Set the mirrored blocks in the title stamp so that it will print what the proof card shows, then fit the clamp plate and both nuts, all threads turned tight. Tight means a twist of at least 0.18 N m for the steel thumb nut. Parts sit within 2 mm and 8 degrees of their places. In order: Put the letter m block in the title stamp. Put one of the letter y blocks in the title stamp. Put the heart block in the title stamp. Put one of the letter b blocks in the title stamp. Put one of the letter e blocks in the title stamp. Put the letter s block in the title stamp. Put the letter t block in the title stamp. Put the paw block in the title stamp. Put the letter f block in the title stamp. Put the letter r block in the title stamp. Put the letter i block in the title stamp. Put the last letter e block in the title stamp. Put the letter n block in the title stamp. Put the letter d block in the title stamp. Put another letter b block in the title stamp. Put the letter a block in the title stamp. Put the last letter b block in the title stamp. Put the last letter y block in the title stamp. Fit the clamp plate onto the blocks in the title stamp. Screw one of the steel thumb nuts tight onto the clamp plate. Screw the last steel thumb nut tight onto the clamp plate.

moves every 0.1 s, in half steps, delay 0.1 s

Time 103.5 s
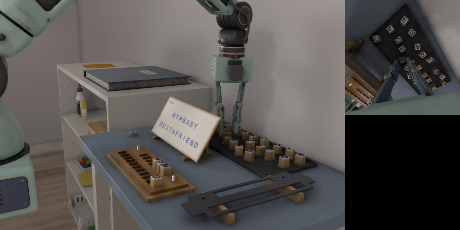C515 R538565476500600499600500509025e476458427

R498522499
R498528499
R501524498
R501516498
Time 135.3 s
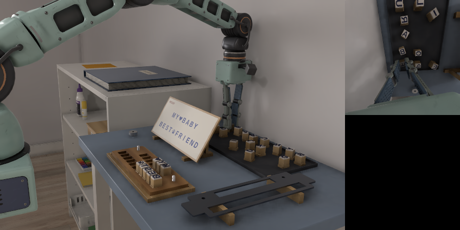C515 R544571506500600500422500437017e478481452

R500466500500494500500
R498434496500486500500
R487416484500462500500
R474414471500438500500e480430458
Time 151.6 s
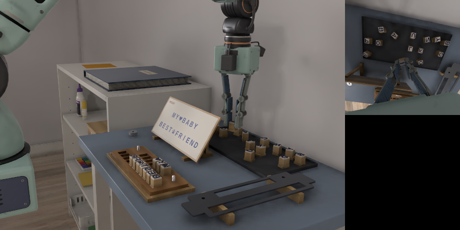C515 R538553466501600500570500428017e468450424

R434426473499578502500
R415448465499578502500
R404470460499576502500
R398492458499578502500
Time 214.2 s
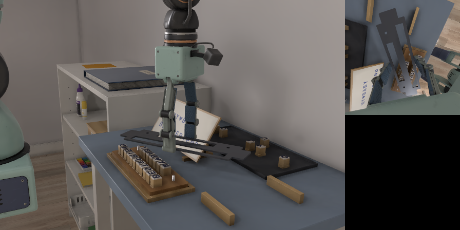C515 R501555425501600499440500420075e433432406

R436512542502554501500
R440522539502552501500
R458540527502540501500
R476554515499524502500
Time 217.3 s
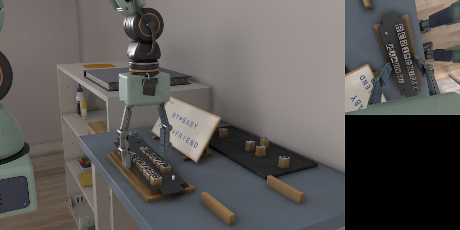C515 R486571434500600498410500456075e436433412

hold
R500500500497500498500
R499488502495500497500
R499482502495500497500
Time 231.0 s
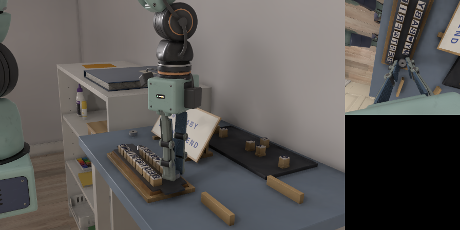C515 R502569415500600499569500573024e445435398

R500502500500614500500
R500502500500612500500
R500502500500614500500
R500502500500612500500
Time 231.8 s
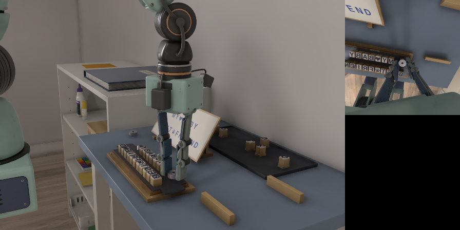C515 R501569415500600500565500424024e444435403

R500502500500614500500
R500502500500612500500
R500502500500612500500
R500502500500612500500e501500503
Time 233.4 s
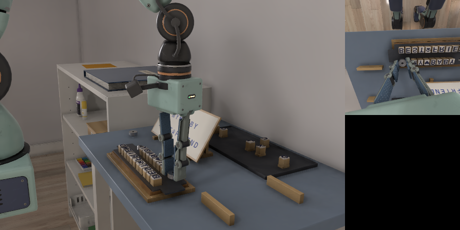C515 R501569415500600500448500585024e442435412

hold
hold
R500502500500500500510
R500502500500500500505
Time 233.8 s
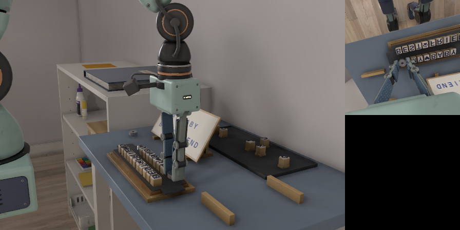C515 R501569415500600500452500588024e442435412

hold
hold
R500494500500474500500
R500486500500430500500
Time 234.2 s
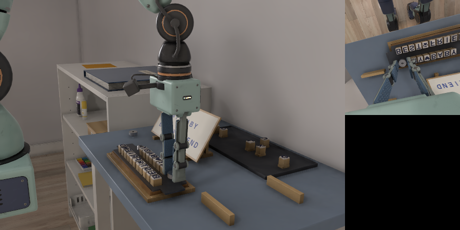C515 R501569415500600500451500587029e442435412

R500484500500398500500
R503486499500388500500
R504492501500386500500
R506496502500386500500
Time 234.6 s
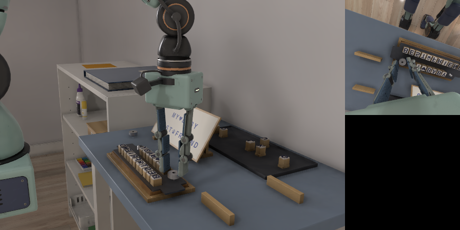C515 R502566415500600500405500531029e441434408

R508500503500388500500
R509500501500388500500
R506502499500388500500
R502500501500388500500
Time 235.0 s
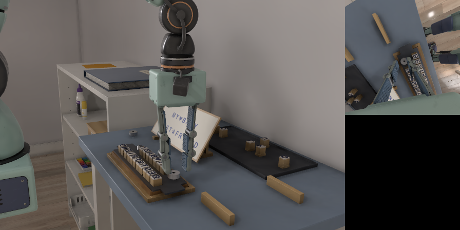C515 R503566415500600500413500450029e442434407

R500500500500386500500
R500500500500386500500
R500500500500388500500
R500500500500390500500
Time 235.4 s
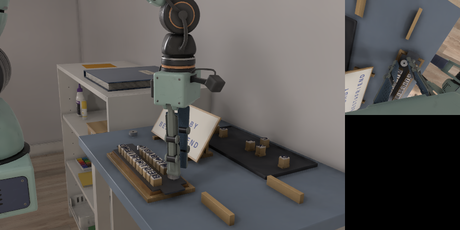C515 R503566415500600500480500402029e442434405

R500500500500388500500
R500500500500386500500
R500500500500386500500
R500500500500388500500
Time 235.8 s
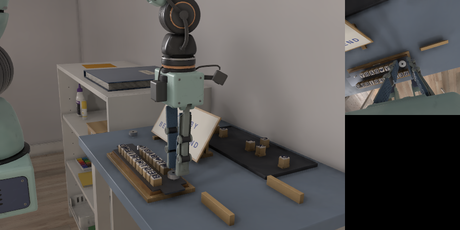C515 R503566415500600500560500420029e443434403

R498500499500388500500
R496500499500386500500
R493500500500386500500
R491500499500388500500
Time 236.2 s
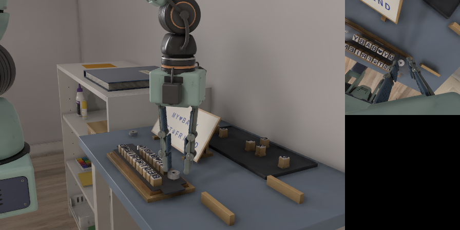C515 R503566415500600500600500491029e443434401

R494502498500388500500
R496506499500386500500
R497510501500386500500
R498514499500388500500
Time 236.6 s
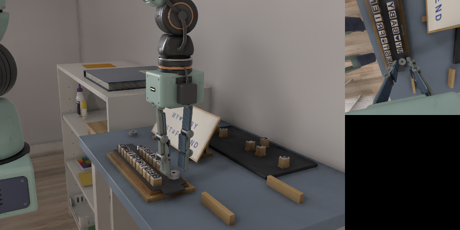C515 R502567415500600500573500568029e443434399

R500512500500414500484
R500506500500456500500
R500502500
hold
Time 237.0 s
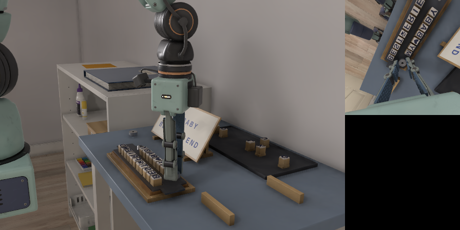C515 R502569415500600499530501595024e445435398

R500500500500526500500
R500502500500572500500
R500502500500604500500
R500502500500614500500
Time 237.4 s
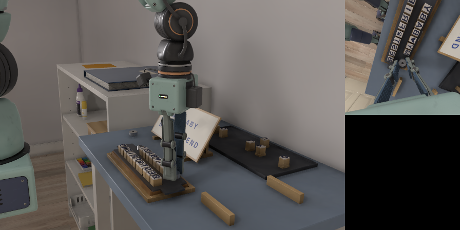C515 R502569415500600500561501580024e445435399

R500502500500616500500
R500502500500616500500
R500502500500614500500
R500502500500614500500
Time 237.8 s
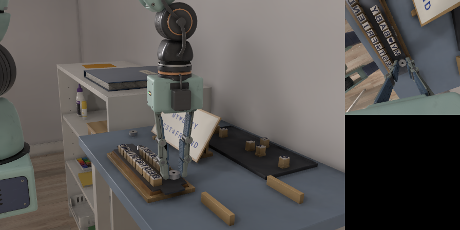C515 R501569415500600500600500507024e444435402

R500502500500614500500
R500502500500614500500
R500502500500614500500
R500502500500614500500
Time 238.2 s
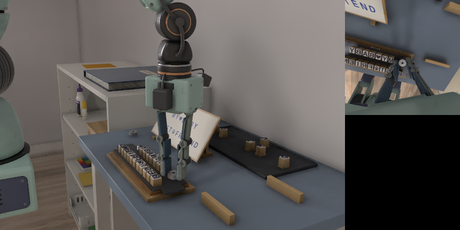C515 R501569415500600500571500430024e443434404

R500502500500616500500
R500502500500614500500
R500502500500614500500
R500502500500614500500
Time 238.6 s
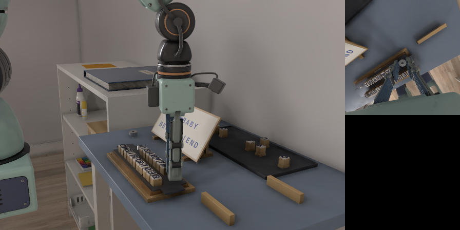C515 R501569415500600500494500400024e443434406

R500502500500614500500
R500502500500614500500
R500502500500614500500
R500502500500614500500
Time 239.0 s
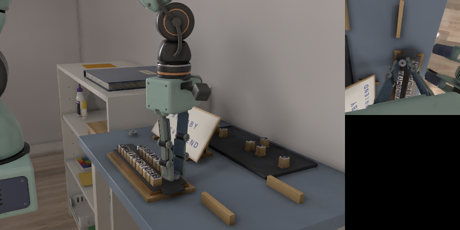C515 R501569415500600500421500439024e443435409

R500502500500614500500e501502506
R500502500500614500500
R500502500500614500500
R500502500500614500500
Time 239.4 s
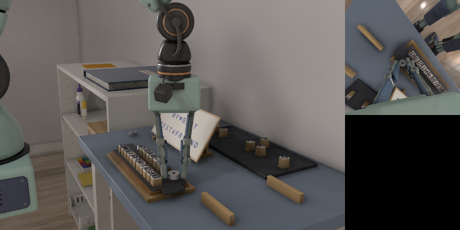C515 R501569415500600500402500519024e442435411

R500502500500612500500
R500502500500614500500
R500502500500590500500
R500502500500542500500
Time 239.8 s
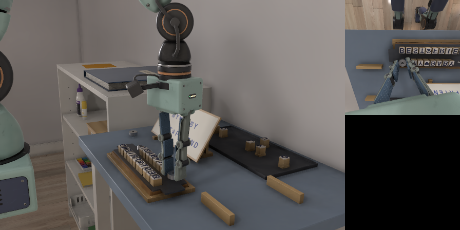C515 R501569415500600500448500586024e442435414

hold
hold
R500502500500500500510
R500502500500500500505
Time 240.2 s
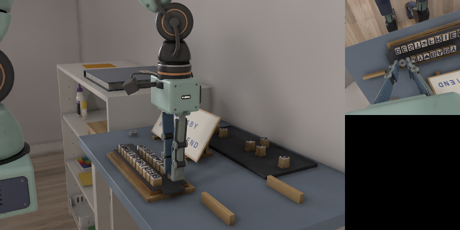C515 R501569415500600500457500590024e442435414

hold
hold
hold
hold
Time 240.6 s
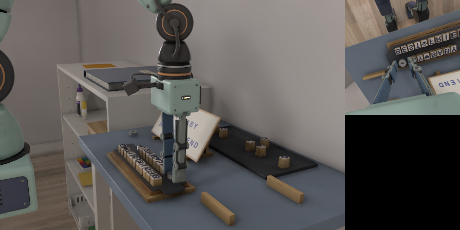C515 R501569415500600500458500591034e442435414

hold
hold
R500498500500492500500
R500492500500452500500
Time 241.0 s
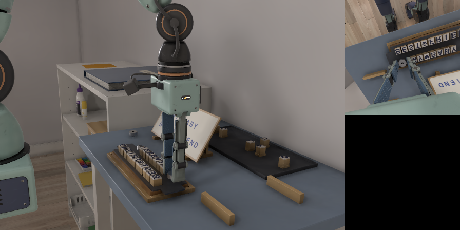C515 R501569415500600500457500590029e442435414

R500484500500410500500
R501484498500390500500
R503490499500386500500
R506496502500388500500
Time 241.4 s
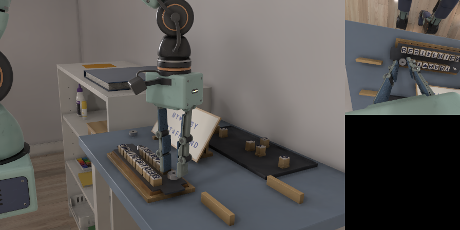C515 R501566415500600500411500545029e440434410

R508498503500388500500
R508500503500386500500
R507500500500386500500
R504500501499386502500
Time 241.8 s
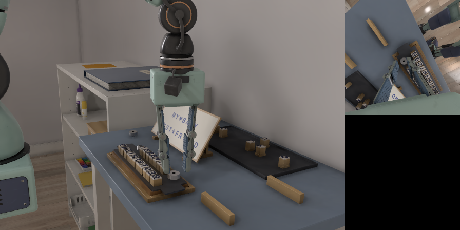C515 R503566416500600500407500463029e442434408

R500500500499386502500
R500502500500386500500
R500500500502388501500
R500500500500388500500
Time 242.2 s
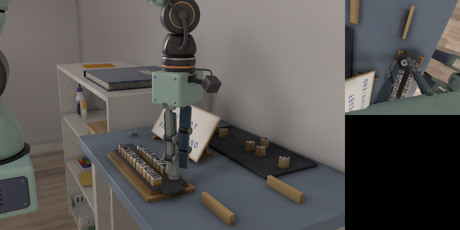C515 R503566415500600500467500405029e442434406

R500500500500388500500
R500500500500386500500
R500500500500386500500
R500500500500386500500
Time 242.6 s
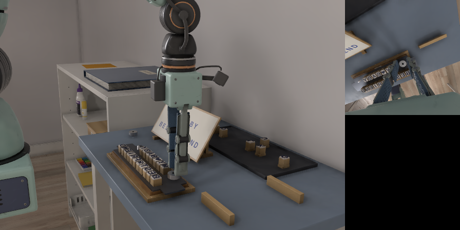C515 R503566415500600500549500413029e443434404

R498500499500386500500
R496500499500386500500
R494500498500388500500
R494500498500388500500
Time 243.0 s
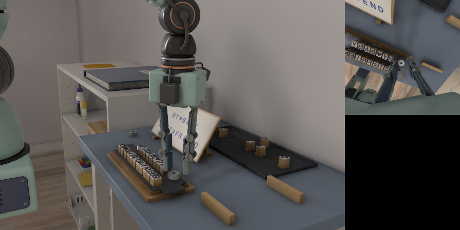C515 R503566415500600500598500479029e442434402

R494500498500386500500
R494504498500386500500
R496508499500384500500
R497514501500384500500
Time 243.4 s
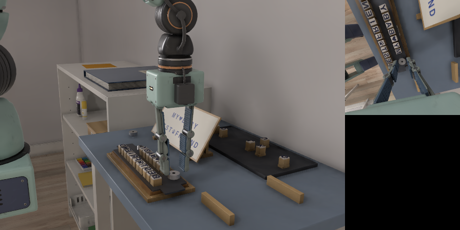C515 R501567415500600500580500560029e443434400

R500516500500396500484
R500510500500434500500
R500502500500476500500
R500500500
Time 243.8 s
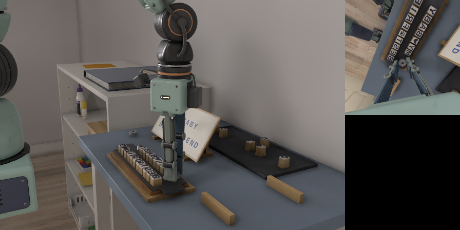C515 R502569415500600500532500595024e445435399

R500500500500508500500
R500500500500548500500
R500502500500590500500
R500502500500612500500
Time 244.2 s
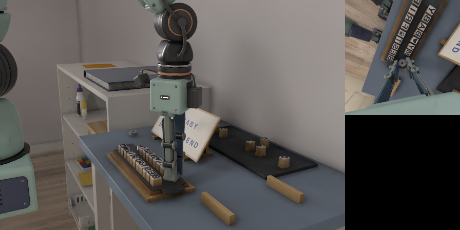C515 R501569415500600500553500585024e444435400

R500502500500614500500
R500502500500616500500
R500502500500616500500
R500502500500616500500
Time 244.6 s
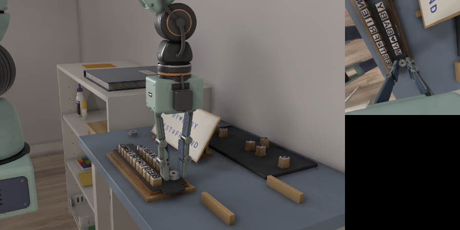C515 R501569415500600500599500516024e444435403

R500502500500614500500
R500502500500616500500
R500502500500614500500
R500502500500614500500
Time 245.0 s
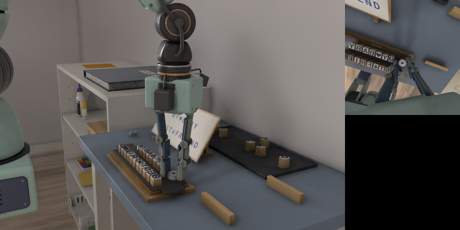C515 R501569415500600500577500436024e443435405

R500502500500616500500
R500502500500614500500
R500502500500614500500
R500502500500614500500
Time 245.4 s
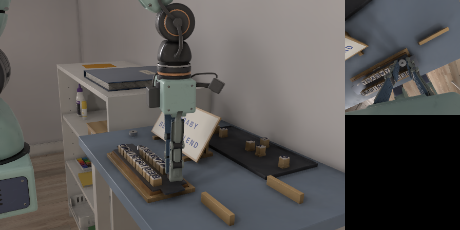C515 R501569415500600500502500400024e443435407

R500502500500616500500
R500502500500614500500
R500502500500616500500
R500502500500614500500
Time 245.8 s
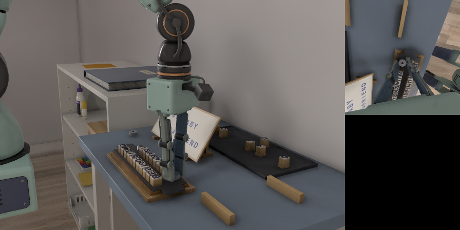C515 R501569415500600500426500433024e443435410

R500502500500616500500
R500502500500614500500
R500502500500616500500
R500502500500616500500
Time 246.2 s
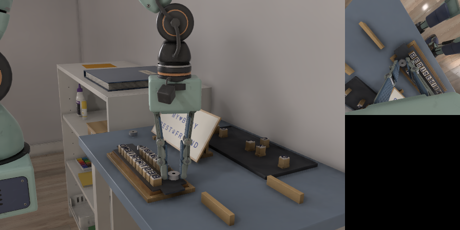C515 R501569415500600500401500513024e442435413

R500502500500616500500
R500502500500614500500
R500502500500608500500
R500502500500566500500
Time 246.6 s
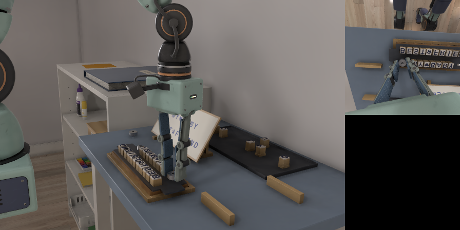C515 R501569415500600501444499583024e442436417

hold
R500502500500504500500
hold
hold
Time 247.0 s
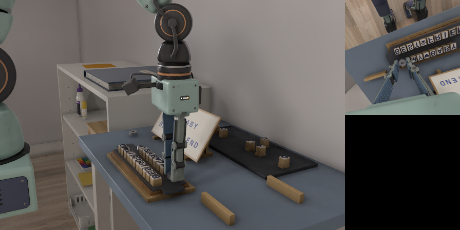C515 R501569415500600501463499593024e442436417

R500502500500498500510
R500502500500498500505
hold
hold
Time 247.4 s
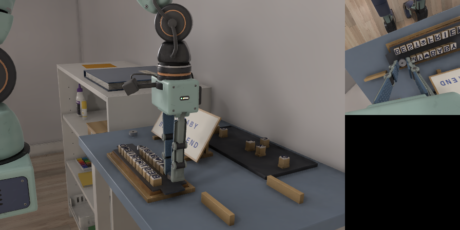C515 R501570415500600501462499593029e442436417

R500498500500492500500
R500490500500452500500
R502482501500410500500
R503484499500390500500
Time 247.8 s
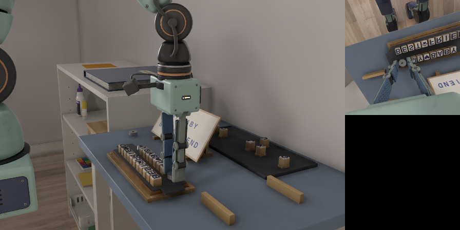C515 R501568415500600500441500581029e441435415

R506488502500384500500
R511494502500384500500
R515498503500386500500
R515500503500386500500
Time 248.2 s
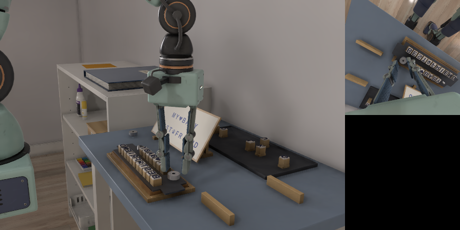C515 R503566416500600500400500509029e441435412

R513500502500384500500
R507500500500386500500
R503502499500386500500
R500500500500386500500
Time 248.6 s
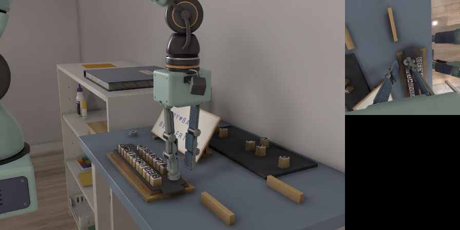C515 R505566416500600500428500430029e443435410

R500500500500386500500
R499500502500386500500
R500500500500386500500
R500500500500384500500
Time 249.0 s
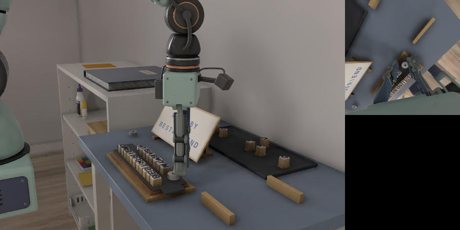C515 R505566416500600500506500400029e444435407

R500500500500384500500
R500500500500384500500
R498500499500384500500
R494500498500386500500
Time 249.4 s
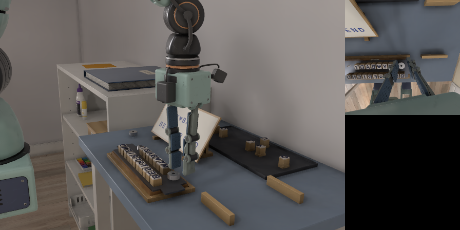C515 R505566416500600500580500439029e444435405

R489500498500386500500
R487500498500386500500
R485500497500384500500
R488504497500384500500
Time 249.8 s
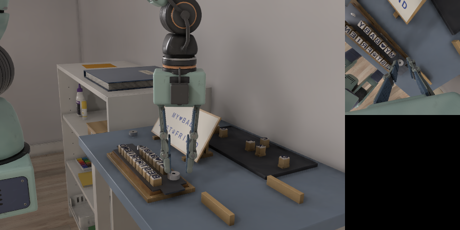C515 R503566415500600500598500520029e442434402

R491510499500386500500
R496514499500386500500
R498516499500394500484
R500512500500434500500
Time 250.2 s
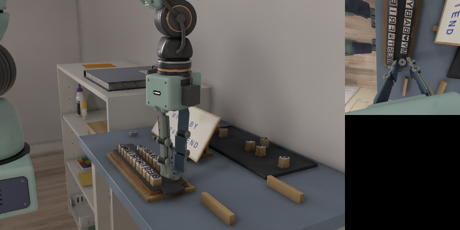C515 R501568415500600500549500587029e444435400

R500504500500476500500
hold
R500500500500508500500
R500500500500548500500
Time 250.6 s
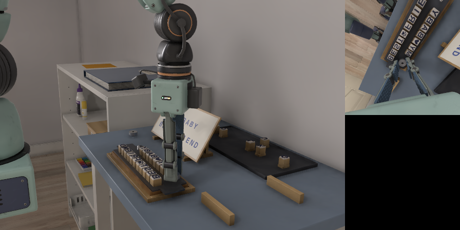C515 R501569415500600500531500595024e445435400

R500502500500592500500
R500502500500612500500
R500502500500618500500
R500502500500618500500
